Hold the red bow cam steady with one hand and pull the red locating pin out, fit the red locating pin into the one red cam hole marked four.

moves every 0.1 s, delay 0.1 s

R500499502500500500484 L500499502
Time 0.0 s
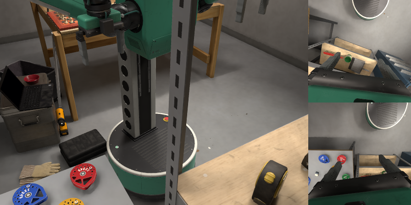C535 R464589435501600501576499565110e382538479 L572564455499600500575501566110e608525540

R498502497500501500500
R496508489500503500500
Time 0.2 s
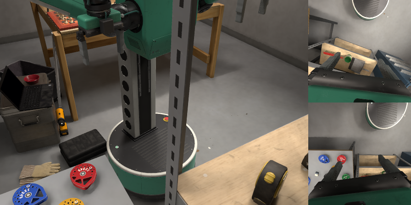C535 R464589435501600501576499565096e382538479 L572564455499600500576501566110e608525540

R494515480500506500500
R492521473499508500500
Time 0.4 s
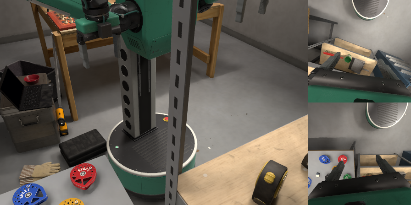C535 R463591431501600501578499563094e382539478 L572564455499600500575501566110e608525540

R490526467499509501500
R489529465500510501500
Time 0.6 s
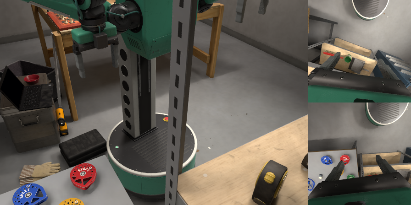C535 R461596424501600500582499558094e382540476 L572564455499600500575501566110e608525540

R488531464500511500500
R489533464499511500500
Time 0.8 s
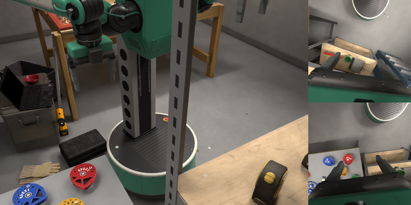C535 R458603416500600501586499551094e383542472 L572564455499600500575501566110e608525540

R489534465499511500500e507512479
R489536466499511500500e507513479
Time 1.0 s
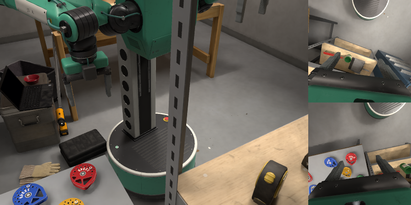C535 R456611408501600501590499544094e384545468 L572564455499600500575501566110e608525540

R490537469499511501500
R491538471499511501500
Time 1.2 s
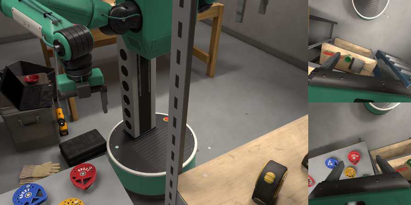C535 R453619400501600501593499536094e386548464 L572564455499600500575501566110e608525540

R492541473499511500500
R493543476499511500500
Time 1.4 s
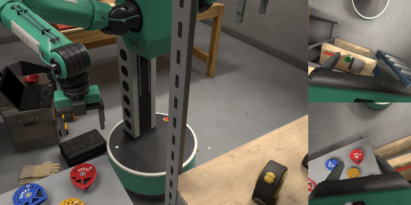C535 R452628394500600501596500528094e387552459 L572564455499600500575501566110e608525540

R494542482499510500500
R496539488499509500500e503525486
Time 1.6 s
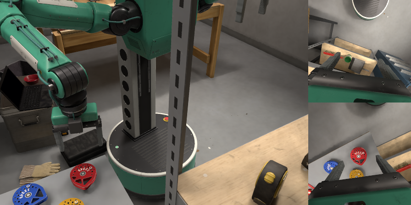C535 R450637388500600501598500520094e388558455 L572564455499600500575501566110e608525540

R498531494498507500500e503518490
R499522499499505500500
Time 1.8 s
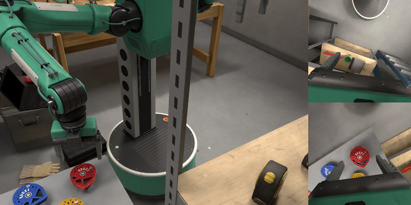C535 R449646386500600501599499513094e388563452 L572564455499600500575501566110e608525540

R500512501499503500500
R500504501
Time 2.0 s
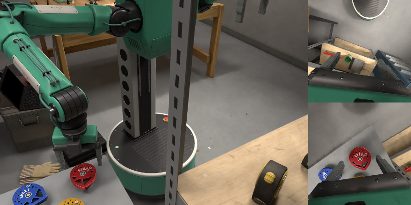C535 R449650386500600500599500510094e388566450 L572564455499600500575501566110e608525540

hold
hold
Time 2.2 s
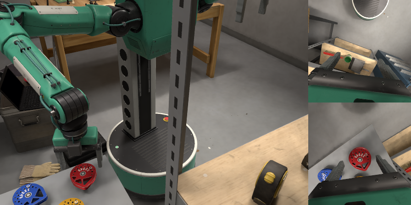C535 R449651385500600500600500510094e388567450 L572564455499600500575501566110e608525540

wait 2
R500498502
R500497503
hold
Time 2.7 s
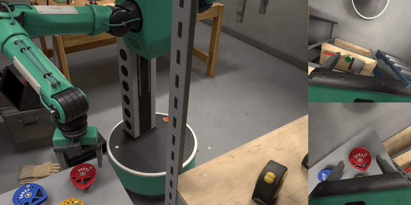C535 R449651386500600500600500510094e388566450 L572564455499600500575501566110e608525540

hold
hold
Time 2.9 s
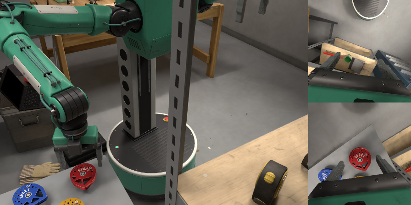C535 R449650386500600500600500510094e388566450 L572564455499600500575501566110e608525540

R500505500
R500512498
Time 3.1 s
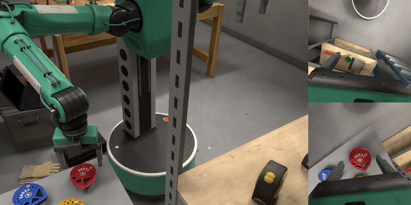C535 R449651386500600500600500510094e388566450 L572564455499600500575501566110e608525540

R500516498
R500517499
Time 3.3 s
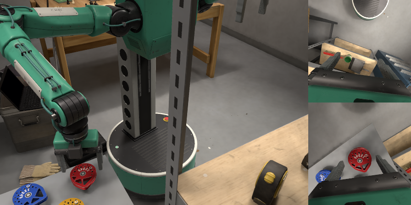C535 R449654385500600500600500510094e388569450 L572564455499600500575501566110e608525540

R500514501
R500510502
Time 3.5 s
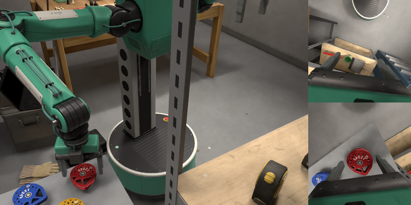C535 R449658384500600500600500510094e388572449 L572564455499600500575501566110e608525540

R500504502
hold
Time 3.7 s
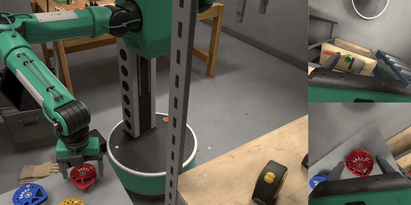C535 R449660384500600500600500510094e388574448 L572564455499600500575501566110e608525540

hold
R499499501500500500460
R499499500500500500460
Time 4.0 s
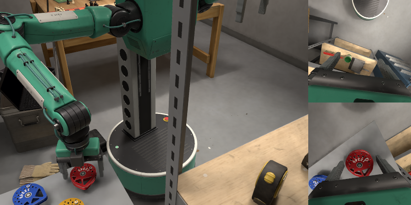C535 R449660384500600500600500510094e388574448 L572564455499600500575501566110e608525540

R500499501500500500460
R500499501500500500490
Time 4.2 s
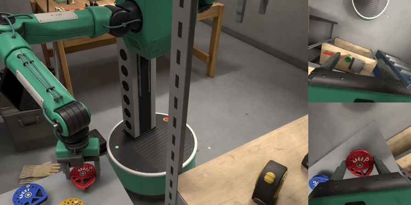C535 R449660384500600500600500510075e388575448 L572564455499600500575501566110e608525540

R500499501500500500490
R500499501500500500490
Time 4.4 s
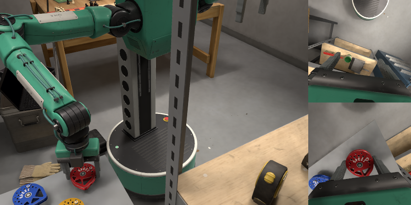C535 R449660384500600500600500510075e388575448 L572564455499600500575501566110e608525540

hold
hold
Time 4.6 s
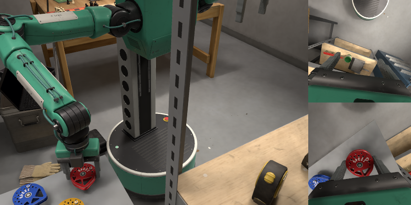C535 R449660384500600500600500510075e388576448 L572564455499600500575501566110e608525540

R499499502
hold
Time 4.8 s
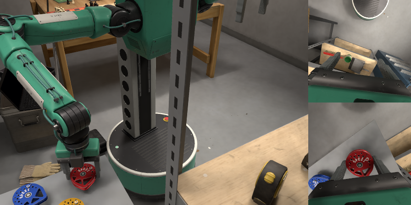C535 R449660384500600500600500510075e388576448 L572564455499600500575501566110e608525540

hold
R502492503500497500500 L499504501499501502460
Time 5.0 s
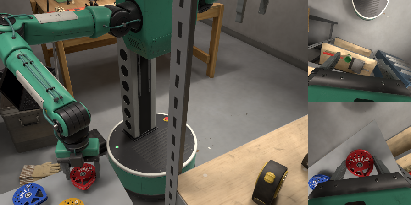C535 R449660384500600500600500510075e388575448 L572564455499600500575501566110e608525540

R506484506500494500500 L499510501497503505460
R515478512500491500500 L500515502496504509460
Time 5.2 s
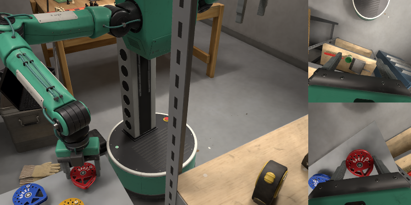C535 R450659384501600500599499513075e388575448 L572566454497600499576503565092e609526540

R524475519500487501500e501498499 L500519503496505511473
R532477524500484500500 L498522503495506512500
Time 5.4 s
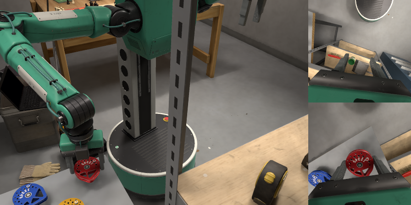C535 R454654387500600500598500520075e388573449 L572569455490599496578511562054e613529541

R536481528500483500500e504516493 L497524502494506513500
R535485528500483500500e508506491 L497523501494506513500
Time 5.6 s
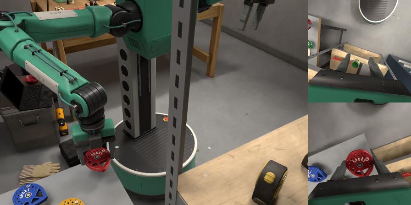C535 R461650393500600500594500533075e389573448 L572575455480598493579520558054e619533542

R535487529500483499500e514484490 L497522501495506512500
R537488530500483499500 L498522502495506512500
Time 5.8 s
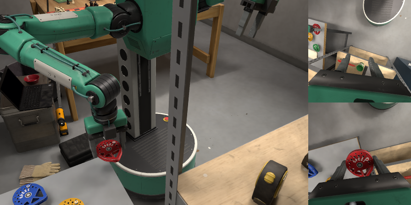C535 R469647399499600500589501545075e390575446 L571580455471595490579530553054e624539544

R539488531500483499500 L498523503494507513500
R541489531501482499500 L499524503494507514500
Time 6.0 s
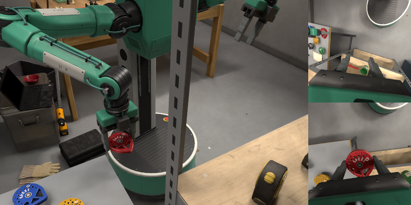C535 R477645405500600500583501556075e394568444 L570585455462592488579539548054e629545545

R541491530501482500500 L498523502495506514500e517533504
R541492531500482500500 L497523502495506513500
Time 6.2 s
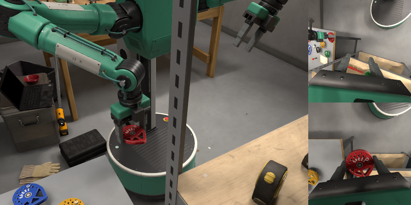C535 R486643412500600500574500567075e401560441 L570590455452586487576549542054e634553546

R541492531500482499500 L497523503494507513500
R541492531500482499500 L498522503494507513500
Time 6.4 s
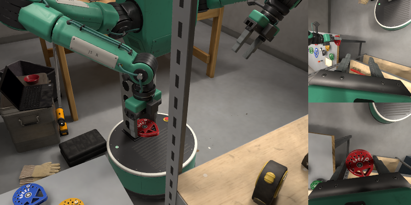C535 R495642418499600500564501577075e409553438 L570596455443581486573558536054e637560547

R541493531500482499500 L499522503495506513500
R541493532500481499500 L498522503495506514500
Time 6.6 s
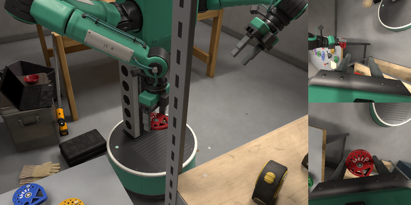C535 R504641425499600500553501585075e418548435 L569601455435574486569566530054e640568548

R541494531500481499500 L498523503494507514500
R541494531500482500500 L498522503494507513500e504539502
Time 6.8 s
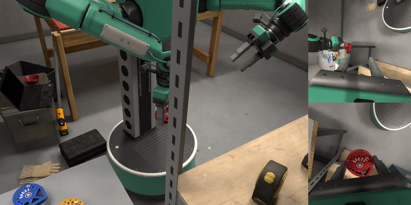C535 R513640431500600500540500591075e427543433 L569606455426566486562574524054e642577549

R542494531500482500500 L498522503494506513500e502536502
R542495531501482499500 L499522503494506513500
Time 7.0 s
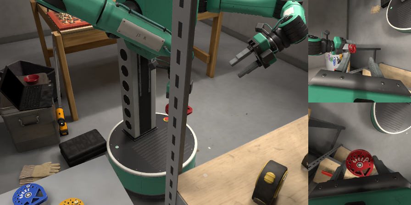C535 R522639438499600500527501596075e438539432 L569611456419558488556581517054e643586550

R541496530501483499500e545502494 L499522504495506513500
R539495529500484499500e543505494 L498519503495506512500
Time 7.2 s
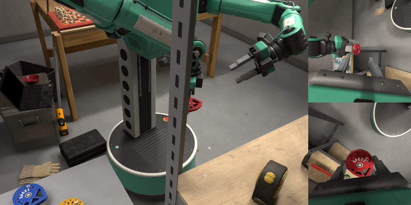C535 R531638445500600500514500599075e449537431 L569616456414549489548587512054e644594550

R535496526500485499500e537511493 L499517503495505510500e493536498
R527497521500488500500e530511494 L499512503496504508500e493533497
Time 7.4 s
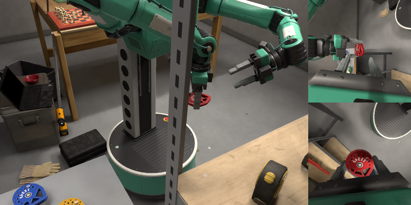C535 R539637451500600500502500600075e458538430 L569620456409541491541591506054e643601551

R519498515500491500500e523508497 L498509502498503506500e493526497
R511498508500495499500e513505499 L498504501499502503500e495515497
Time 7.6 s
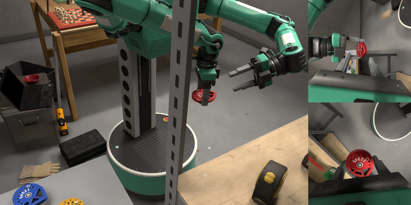C535 R545637455499600500493500600075e464540428 L569623457407536493536593503054e642609551

R504498503
R500498501
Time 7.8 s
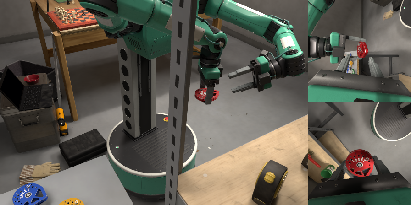C535 R547637456500600500490500600075e467541428 L569624457406534494534594502054e641612551

hold
hold
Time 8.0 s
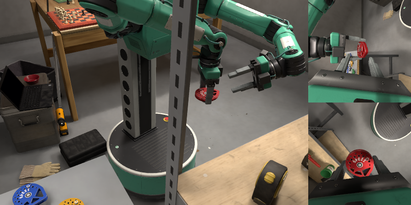C535 R547637456500600500490500600075e467541428 L569624457406534494534594502054e641612550

hold
L500499502
R499500500
hold
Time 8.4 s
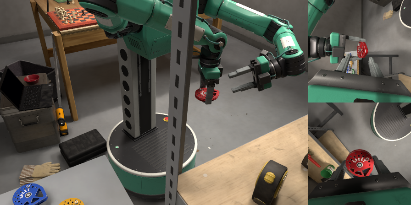C535 R547637456500600500490500600075e467541428 L569624457406534494534594502054e641612551

hold
hold
L498506501499500505500e494519500
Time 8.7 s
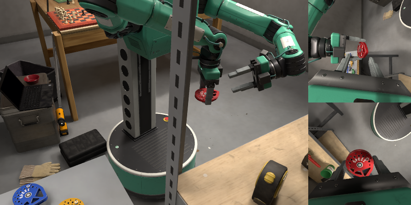C535 R546637456500600500490500600075e467541428 L569624457406534494534594502054e641612551

L497514499499500511500e487538500
L496521498499500514500e479551499
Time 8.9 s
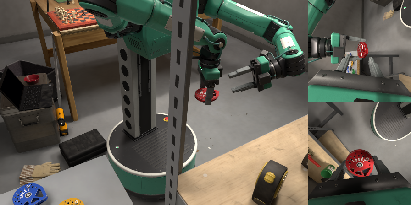C535 R546637456500600500491500600075e467541428 L569624457405532494532595502054e640615551

L493522497499500516500e472555499
L486519498499500517500e468553498
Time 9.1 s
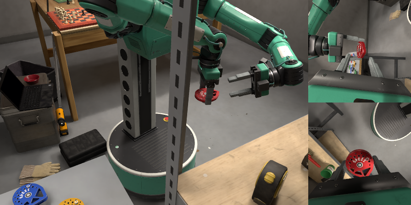C535 R546637456500600500491500600075e467541428 L568629456403521494521598501054e636626551

L478514498499500516500e465548496
L473507498499500510500e466539494
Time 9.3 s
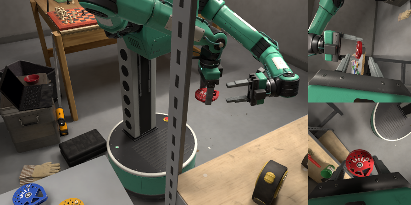C535 R547637456500600500491500600075e467541428 L566634455401509494509600501054e629638551

L469501499e471528493
L469498499e479517493
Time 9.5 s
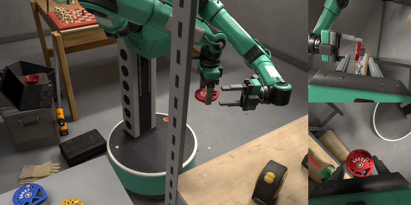C535 R546637456500600500491500600075e467541428 L560636455400500494500600500054e622647550

L472499499
L480499500
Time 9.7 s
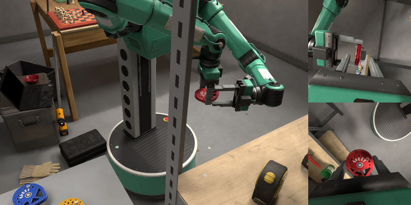C535 R546637456500600500490500600075e467541428 L553636454400500494500600500054e617651549

L487499501
L494499501
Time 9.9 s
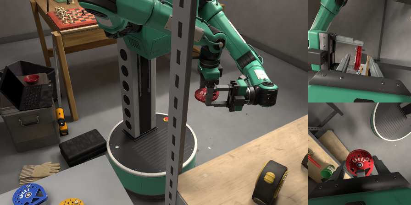C535 R546637456500600500490500600075e467541428 L548636454400500494500600500054e615652548

L498499501
L499499501
